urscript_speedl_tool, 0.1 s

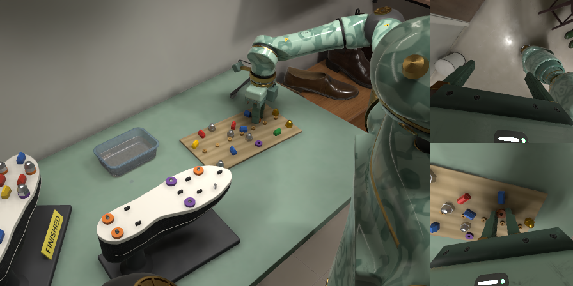R 140 766 1000, -1 100 0, 47 0 88, 19. L 43 487 -128, 0 100 0, 23 0 97, 110. Base. Camera 787, 1 66 75, 100 -2 0

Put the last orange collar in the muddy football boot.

speedl(in_tool([0.000, 0.000, 0.000, 0.00, 0.00, 0.00]), a=5) # right
rq_move(255) # right
speedl(in_tool([0.000, 0.000, 0.000, 0.00, 0.00, 0.00]), a=5) # left
rq_move(0) # left
set_base([0.000, 0.000, 0.00])
